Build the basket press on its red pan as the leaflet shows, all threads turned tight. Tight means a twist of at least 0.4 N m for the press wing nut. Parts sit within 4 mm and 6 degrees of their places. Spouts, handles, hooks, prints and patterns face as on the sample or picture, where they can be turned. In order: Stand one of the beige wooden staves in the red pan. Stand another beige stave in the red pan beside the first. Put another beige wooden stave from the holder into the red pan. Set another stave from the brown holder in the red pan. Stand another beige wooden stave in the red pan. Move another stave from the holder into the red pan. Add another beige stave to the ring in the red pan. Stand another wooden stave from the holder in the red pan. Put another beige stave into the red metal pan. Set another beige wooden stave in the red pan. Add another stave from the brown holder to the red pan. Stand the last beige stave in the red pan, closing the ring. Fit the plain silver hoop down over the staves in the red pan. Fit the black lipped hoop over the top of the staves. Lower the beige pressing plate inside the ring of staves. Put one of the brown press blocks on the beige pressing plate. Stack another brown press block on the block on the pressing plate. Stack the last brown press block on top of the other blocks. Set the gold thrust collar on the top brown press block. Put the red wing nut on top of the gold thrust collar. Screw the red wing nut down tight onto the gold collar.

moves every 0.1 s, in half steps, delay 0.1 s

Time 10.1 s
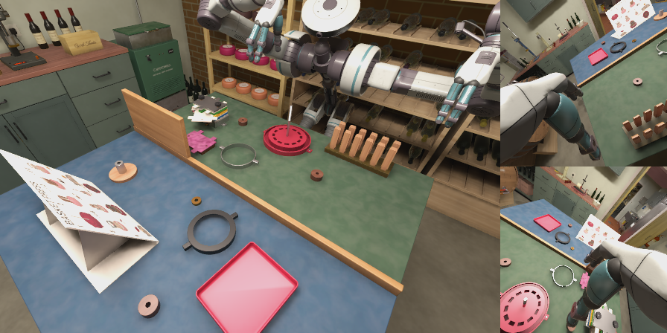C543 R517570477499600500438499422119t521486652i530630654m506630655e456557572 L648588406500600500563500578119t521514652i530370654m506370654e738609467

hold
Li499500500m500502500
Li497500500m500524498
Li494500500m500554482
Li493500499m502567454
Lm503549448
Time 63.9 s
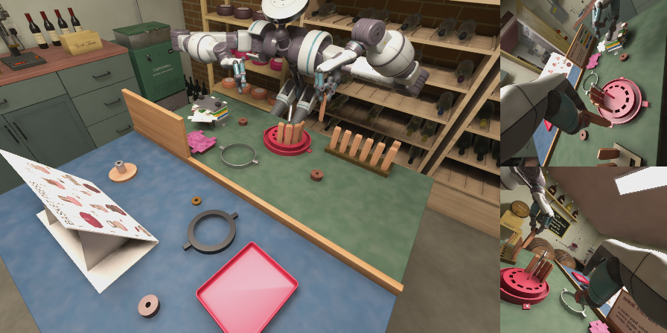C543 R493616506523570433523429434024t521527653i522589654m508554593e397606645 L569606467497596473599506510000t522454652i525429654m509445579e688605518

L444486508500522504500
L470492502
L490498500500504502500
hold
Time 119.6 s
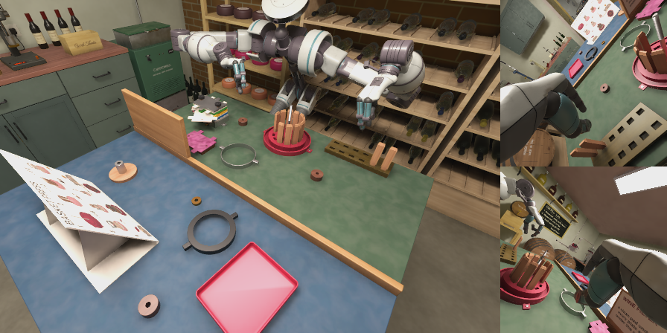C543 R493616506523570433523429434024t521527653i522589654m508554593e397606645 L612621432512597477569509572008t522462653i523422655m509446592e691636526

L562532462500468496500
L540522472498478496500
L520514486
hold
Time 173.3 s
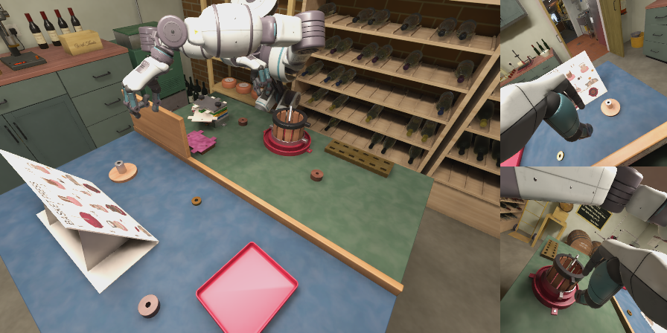C543 R515617496526590466555457428023t521528653i522588655m509555592e378587573 L415601422489599508569502573024t521473653i522411655m509446593e549554472

B508493500
B508493500
B508493500
B508493500
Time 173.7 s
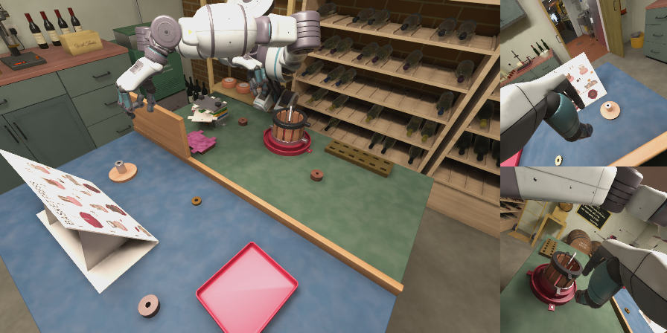C543 R511617496526590466555457428023t521528653i522588655m509555592e374587573 L411601421489599508569502573024t521473653i522411655m509446593e544554471

B509492500
B509492500
B508492500
B508493500
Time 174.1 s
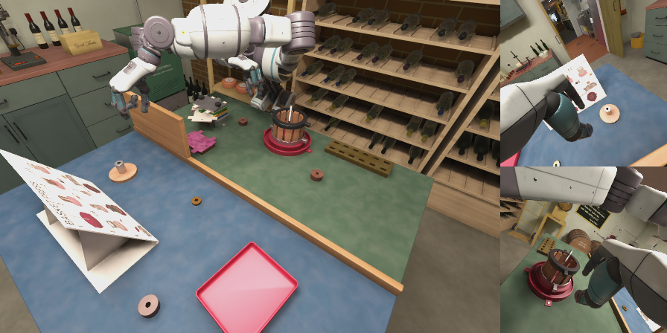C543 R507617495526590466555457428023t521528653i522588655m509555592e370587572 L407601420489599508569502573024t521473653i522411655m509446593e541554471

B508493500
B508493500
B508493500
B507494500
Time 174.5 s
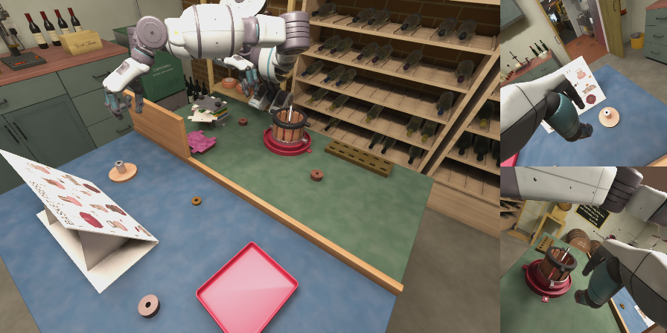C543 R502617494526590466555457428023t521528653i522588655m509555592e365587571 L402601419489599508569502573024t521473653i522411655m509446593e535554470

B507494500
B506494500
B506495500
B505496500
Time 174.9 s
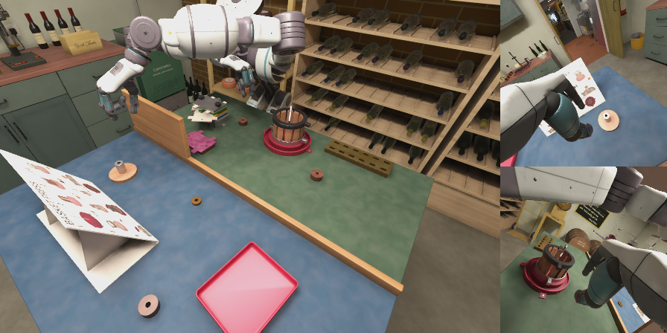C543 R499617493526590466555457428023t521528653i522588655m509555592e361587570 L398601419489599508569502573024t521473653i522411655m509446593e532554469

B505496499
B504496500
B503497500
B503498500
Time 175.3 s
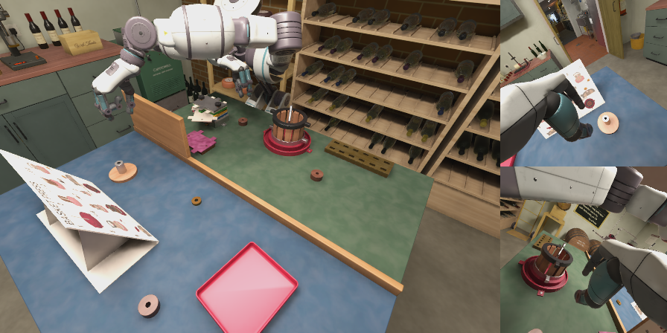C543 R496617493526590466555457428023t521528653i522588655m509555592e359587570 L396601418489599508569502573024t521473653i522411655m509446593e530554469

B502498500
hold
hold
hold
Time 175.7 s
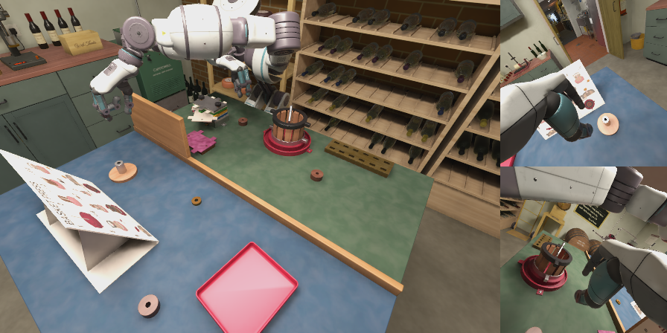C543 R495617493526590466555457428023t521528653i522588655m509555592e358587570 L395601418489599508569502573024t521473653i522411655m509446593e529554469

hold
hold
hold
hold
hold
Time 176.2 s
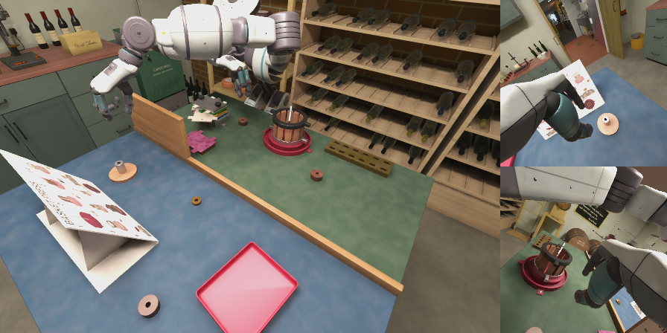C543 R495617493526590466555457428023t521528653i522588655m509555592e358587570 L395601418489599508569502573024t521473653i522411655m509446593e529554469

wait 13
B500499498
B498495487
B495490471
B493485457
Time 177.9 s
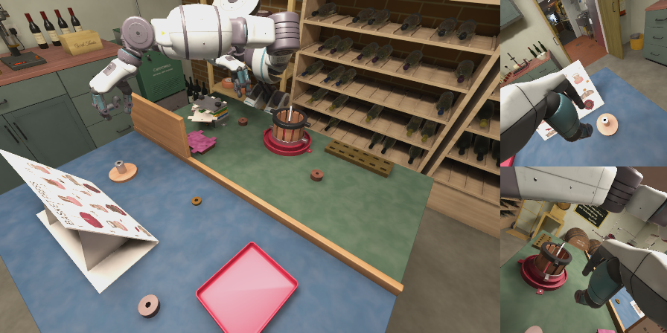C543 R492617493525591465553458427023t521528653i522588655m509555592e355587577 L391601421488599509570502571024t521473653i522411655m509446593e522555470

B493484456
B495488468
hold
hold
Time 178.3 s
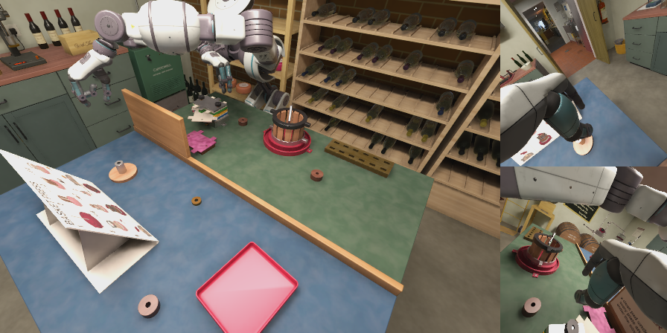C543 R474616503522590462545456422023t521528653i522588655m509555592e349587596 L365600442491599509577502563024t521473653i522411655m509446593e506554474

hold
hold
hold
hold
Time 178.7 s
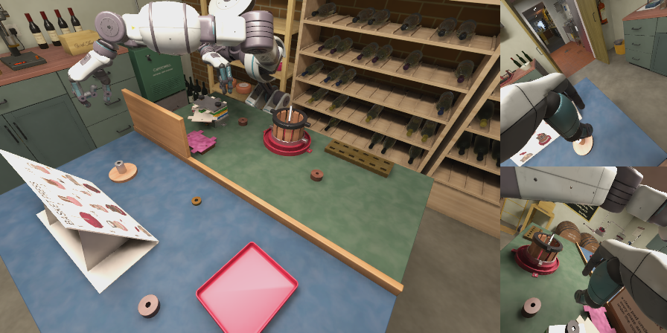C543 R476617501521590463545457422023t521528653i522588655m509555592e349587595 L367601440490599510577502564024t521473653i522411655m509446593e506554474

hold
hold
L508520486500494500500
L512542474500486500500
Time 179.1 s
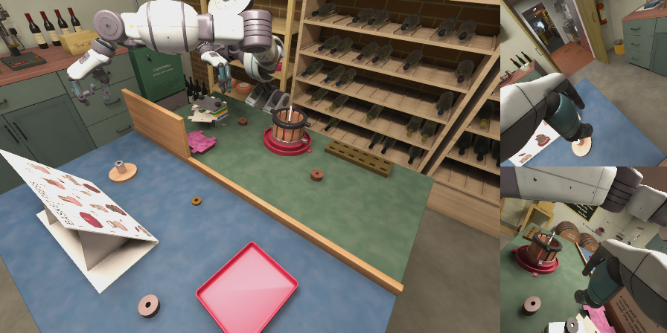C543 R475617502521590463545457422023t521528653i522588655m509555592e349587596 L367601440490599510577502564024t521473653i522411655m509446593e506554474

L520570456500478500500e514534480
L528588442500470500500e514546474
L534606430500464500500
L534608430500464500500
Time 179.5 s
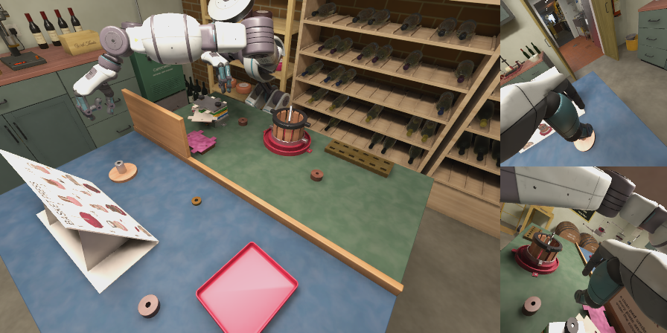C543 R475617502521590463545457422023t521528653i522588655m509555592e349587596 L371616431489599508565501576024t521473653i522411655m509446593e509562470

L534602434500466500500
L530592442500468500500e502540484
L522572454500476500500e500550480
L516552466498484500500e500536486
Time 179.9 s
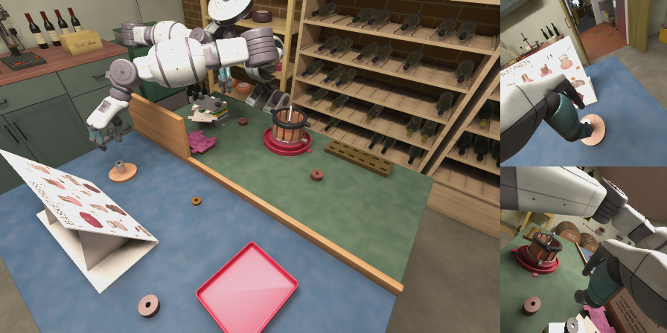C543 R475617502521590463545457422023t521528653i522588655m509555592e349587596 L378636418487599506545500589024t521473653i522411655m509446593e509570466

L508524482498490500500e500512496
Le498502500
hold
hold
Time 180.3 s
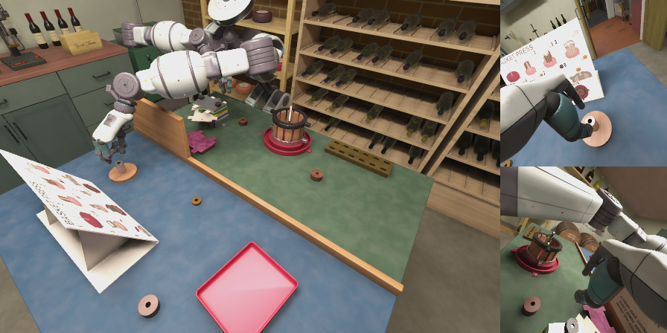C543 R475617502521590463545457422023t521528653i522588655m509555592e349587596 L379641415487599505539501592024t521473653i522411655m509446593e509571466

hold
hold
L500514500500502500500
L498526500
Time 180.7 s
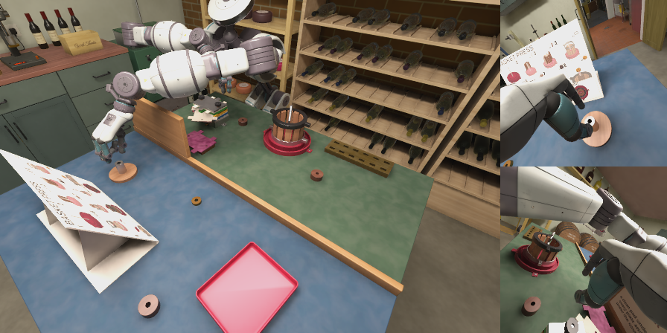C543 R475617502521590463545457422023t521528653i522588655m509555592e349587596 L379641415487599505540501592024t521473653i522411655m509446593e509572466

L500536500
L500536500t500498500i500503500
L500534500t500495500i501506500
L500528500t500495500i501506500
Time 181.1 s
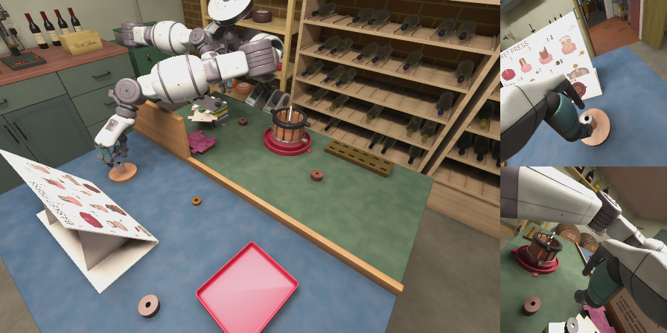C543 R475617502521590463545457422023t521528653i522588655m509555592e349587596 L379648415487599505540501592023t521472653i522412655m509446593e508574465

L500516500t500495500i501506500
Lt500496500i501506500
Lt500496500i500506500
Lt500496500i500506500
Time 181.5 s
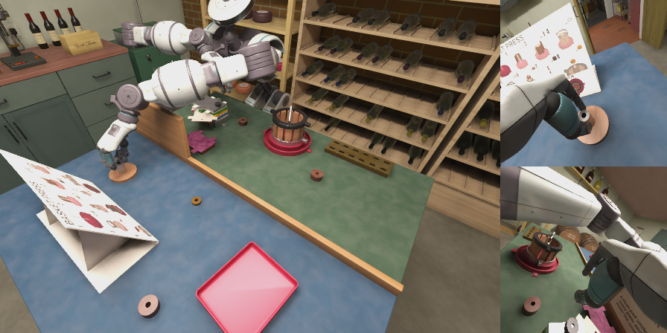C543 R475617502521590463545457422023t521528653i522588655m509555592e349587596 L379651415487599505540501592013t521466653i523420655m509446593e508575465

Lt500497499i500504499m499500499
Lt501492498i502509497m500500497
L500490500t501487496i502513495m500501496
L500468500t501486496i502513496m500500496
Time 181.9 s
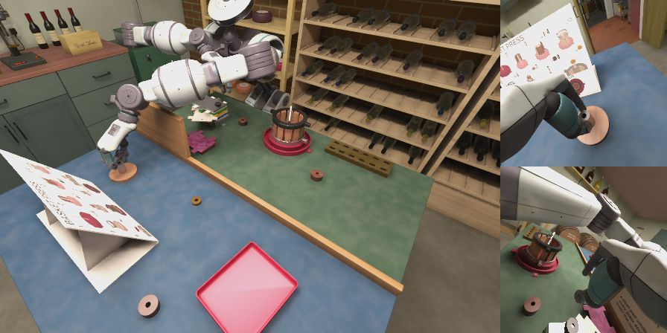C543 R475617502521590463545457422023t521528653i522588655m509555592e349587596 L379651415487599505540501592012t521466653i524422655m509445591e508575465

L500434502t501485496i502514496m500500496
L500400502m500500496
L500380502t502486497m500500496e504464512
L500370500m500500496
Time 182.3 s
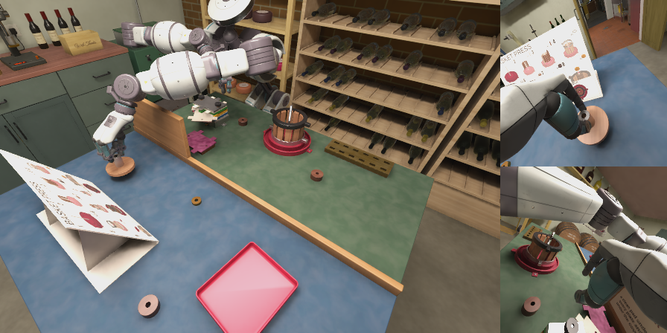C543 R475617502521590463545457422023t521528653i522588655m509555592e349587596 L379636415487599505540501591011t520465653i524422655m509446586e509568467

L508370502
L518370506m500500496
L542382516500502498500
L572402524500504498500
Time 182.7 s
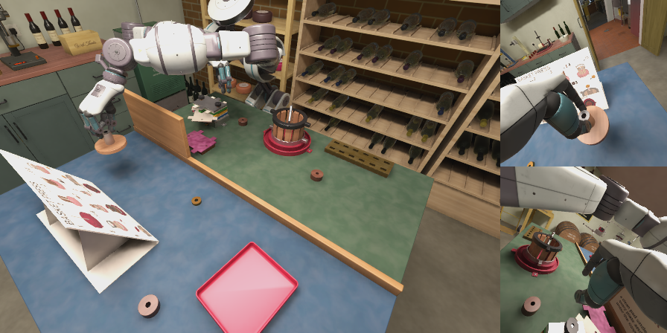C543 R475617502521590463545457422023t521528653i522588655m509555592e349587596 L381610415487599505541501591011t520465653i524422655m509445582e513559470

L598424530500506500500t503486496m500499498
L612444534502508500500e618496500
L618456538502508500500
L620462538502508500500
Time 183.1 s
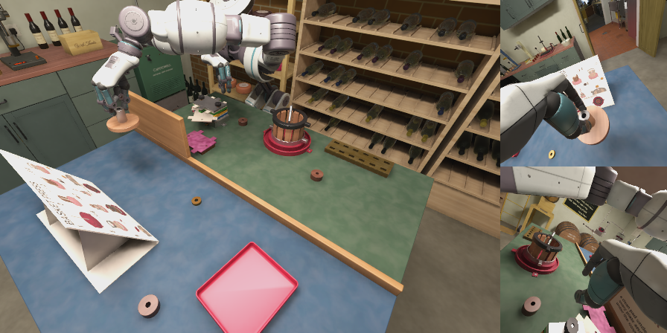C543 R475617502521590463545457422023t521528653i522588655m509555592e349587596 L401595422487599505545502589011t521465653i524422655m509445579e536556471

L620460540502508498500
L620460540502508498500
L620464540502508498500e608534514
L622470540502508498500
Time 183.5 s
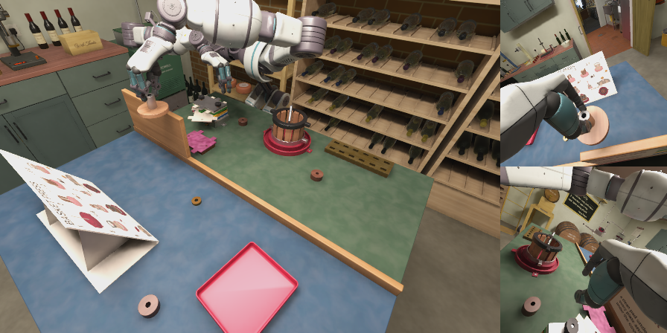C543 R475617502521590463545457422023t521528653i522588655m509555592e349587596 L426587430487599505549502587011t521465653i524422655m509444579e560561474

L624476538502506498500
L622480540502508498500
L624486542502508498500
L624492542502508498500
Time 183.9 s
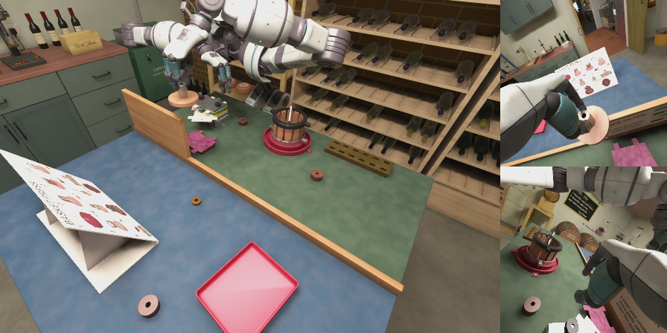C543 R475617502521590463545457422023t521528653i522588655m509555592e349587596 L451582438487599505554502584011t521465653i524422655m509444579e581572479

L626500540502508498500
L624508540502508498500
L624514540502508498500
L624518540502508498500
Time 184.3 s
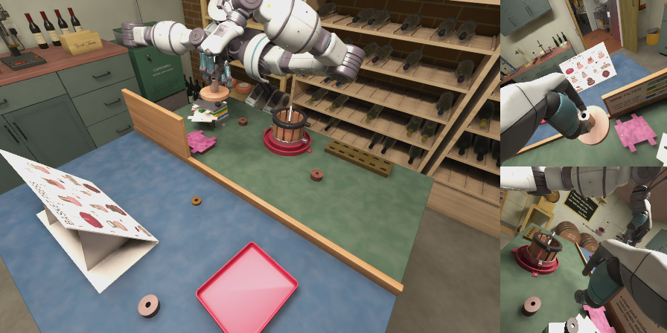C543 R475617502521590463545457422023t521528653i522588655m509555592e349587596 L477583447487599506558503581011t521465653i524422655m509444579e599590485

L622524540502508498500
L622530538502508498500
L620536538502508498500e542610536
L620538538504508498500e536608540
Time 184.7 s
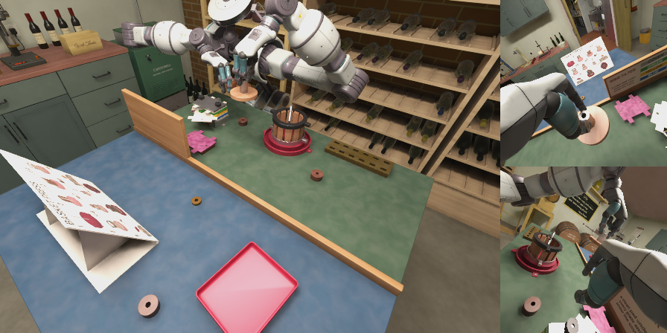C543 R475617502521590463545457422023t521528653i522588655m509555592e349587596 L502588455487599506563504578011t521465653i524422655m509444579e609615491

L620540540504506496500e528608540
L618538540502508498500
L614536538502508496500
L606534534502506496500e524572550
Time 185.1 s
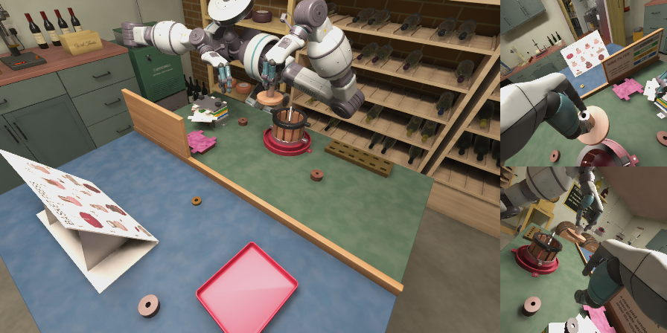C543 R475617502521590463545457422023t521528653i522588655m509555592e349587596 L527596463487599507567504574011t521465653i524422655m509444579e613638500

L588528528502506498500e532544556
L566520522e534524552
L540510514e520510532
Le510500514
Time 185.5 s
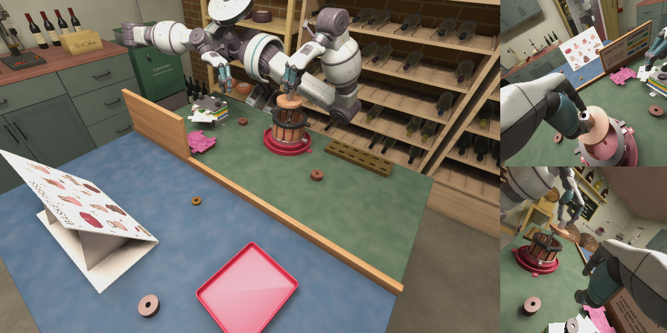C543 R476617502521590463545457422023t521528653i522588655m509555592e349587596 L542601468488599507569503572011t521465653i524422655m509444579e618645508

hold
hold
L500498500500500498500
hold
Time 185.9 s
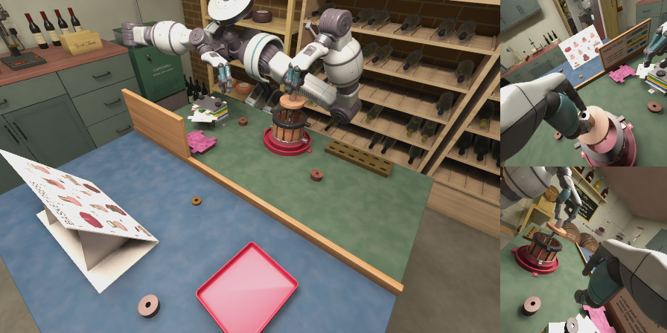C543 R475617502521590463545457422023t521528653i522588655m509555592e349587596 L544601469489599508569502572011t521465653i524422655m509444579e619645510

hold
L500500500
L500504502e508502510
L502508504502500500500e512502514
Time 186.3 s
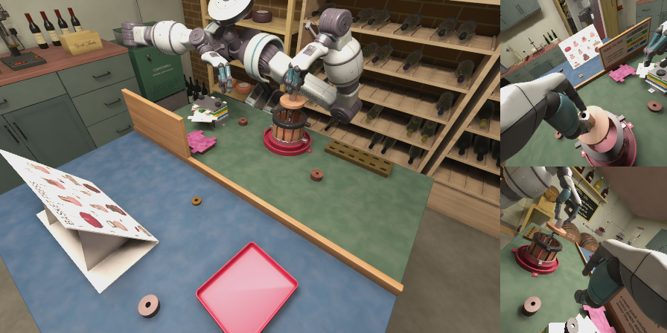C543 R475617502521590463545457422023t521528653i522588655m509555592e349587596 L544601469489599508569502572011t521465653i524422655m509444579e620645511

L502510506e514502518
L502510504e512502518
L500508502e514500520
L500510500e512500516
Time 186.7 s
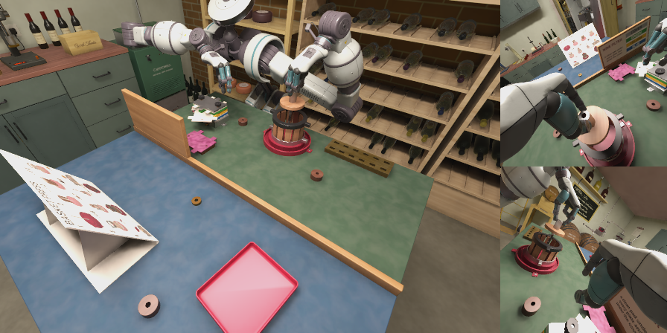C543 R475617502521590463545457422023t521528653i522588655m509555592e349587596 L545604470489599509569501572011t521465653i524422655m509444579e622645514

L500510500e512500516
L500506500e512500516
L500502502
hold
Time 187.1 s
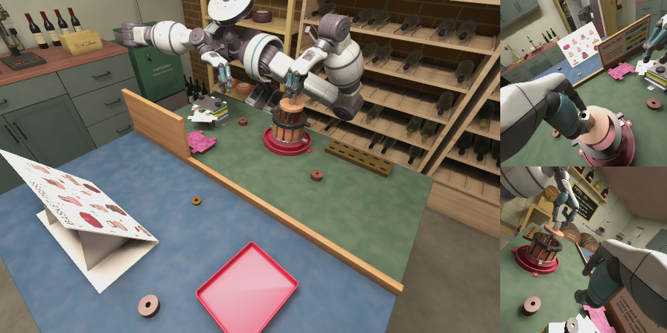C543 R475617502521590463545457422023t521528653i522588655m509555592e349587596 L544606470489599509569501572011t521465653i524422655m509444579e624644517

hold
hold
L500520500e512508522
L500544500e522516544
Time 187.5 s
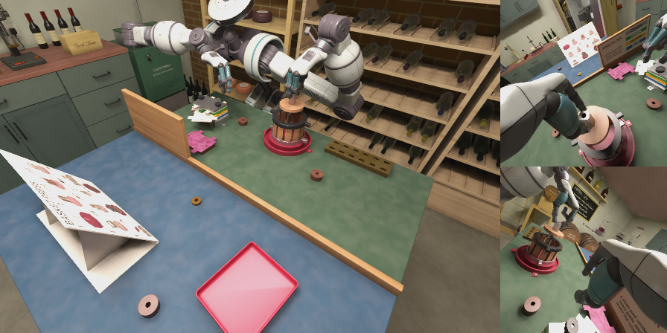C543 R475617502521590463545457422023t521528653i522588655m509555592e349587596 L544606470489599508569501572011t521465653i524422655m509444579e625645519

L502562500e522528554
L502568500t504486497e514538552
L502572500
L500574500
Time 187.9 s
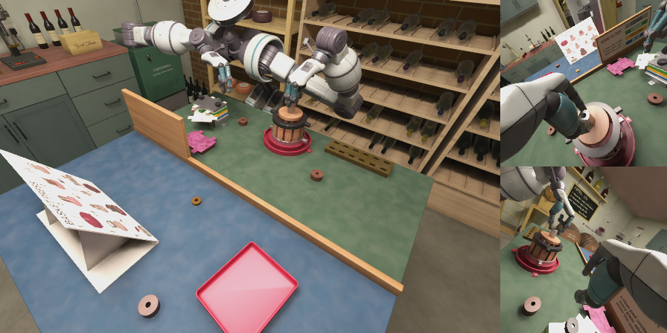C543 R475617502521590463545457422023t521528653i522588655m509555592e349587596 L544619470489599509569501572011t522465653i524422655m509444579e628651530

L500574500
L500570502
L500560502
L500548500t501486496
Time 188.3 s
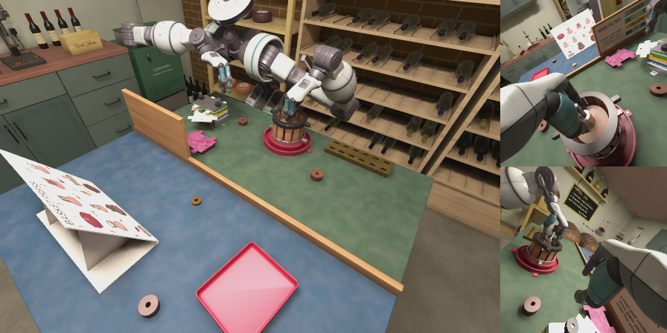C543 R475617502521590463545457422023t521528653i522588655m509555592e349587596 L544634470489599509569501572011t523465653i524422655m509444579e628660539

L500528500
hold
hold
L500498500
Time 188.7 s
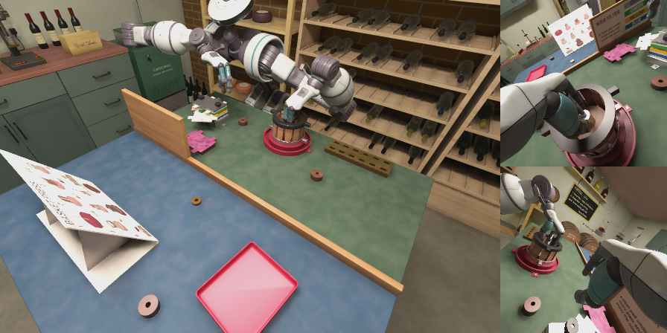C543 R475617502521590463545457422023t521528653i522588655m509555592e349587596 L544639470489599509569501572011t522465653i524422655m509444579e628662542

hold
L502504500
L500508500
L500510502
L500510502
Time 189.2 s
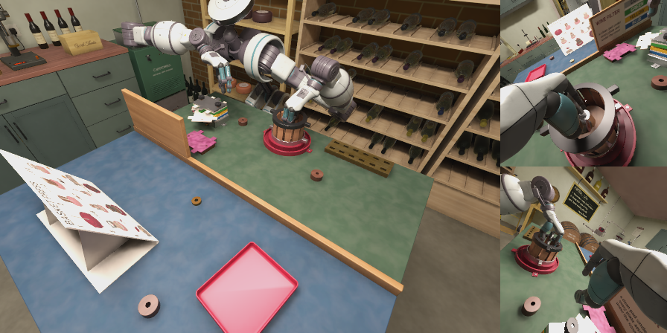C543 R475617502521590463545457422023t521528653i522588655m509555592e349587596 L544641470489599509569501572011t522465653i524422655m509444579e628663543

L502510500
L502510500
hold
L500498500
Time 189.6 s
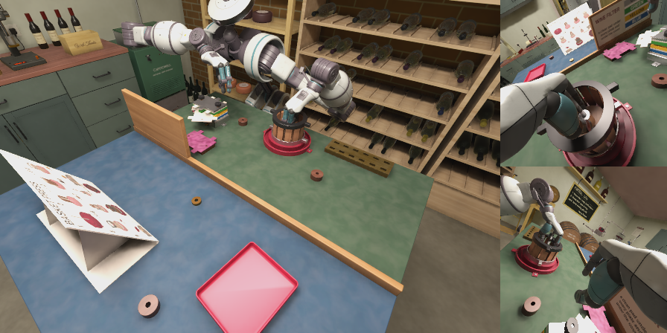C543 R475617502521590463545457422023t521528653i522588655m509555592e349587596 L545642470489599508569502572011t522464653i524422655m509444579e628664544

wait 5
L500498500t500489498i501511497
Lt500496499i500504499
Lt500501500i500499500
hold
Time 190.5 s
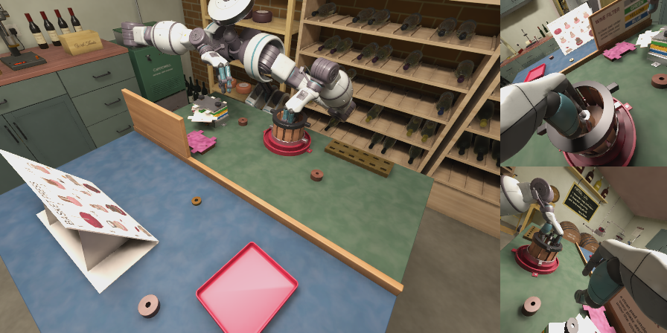C543 R475617502521590463545457422023t521528653i522588655m509555592e349587596 L545642470489599508569501572014t522466653i523420655m509444579e628663543

Li500499500
L500496500t500501500
L500478500i500499500
L500456500t501502500
L500424500t501501500
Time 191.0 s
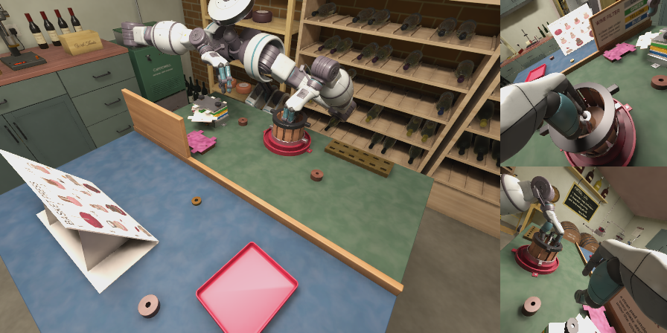C543 R475617502521590463545457422023t521528653i522588655m509555592e349587596 L545638470489599508569502572015t522467653i523419655m509444579e628661541

L504404496t500501500i500498500m500501506
L520400476t499503500i499494500m500502509
L538418452t499507500i499491500m500502509
L558466428500500498500t499510500i498490499m500502505
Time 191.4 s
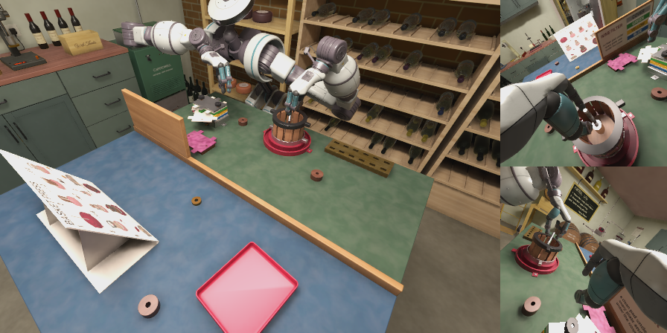C543 R475617502521590463545457422023t521528653i522588655m509555592e349587596 L548619465489599508569502572020t522471653i523414655m509447587e627651528

L570516412t500511500i499489499m500500503
L570546402502500498500t500508500i499492500m500499504e504498506
L560552396e504490500
L544554390500500496500
